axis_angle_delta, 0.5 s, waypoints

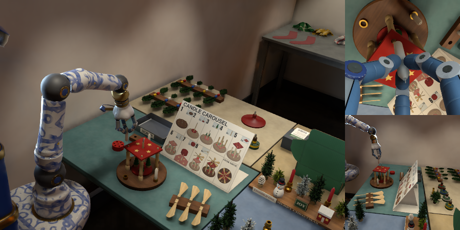R 473 20 985, 20 0 -98, 98 3 20, 7, tips 0 -11 146, 9 5 146, -12 7 146. Base. Camera -565 -992 1937, 69 51 -51, 63 -77 9

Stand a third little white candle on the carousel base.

position: -7.5 -4.3 -4.9; rotation: 0.03 0.06 -1.00 6.4; gripper: 1.0; thumb: 0.0 1.9 -1.1; index: -2.4 -1.4 -1.9; middle: 2.4 -1.4 -1.7
base: 0.0 0.0 0.0
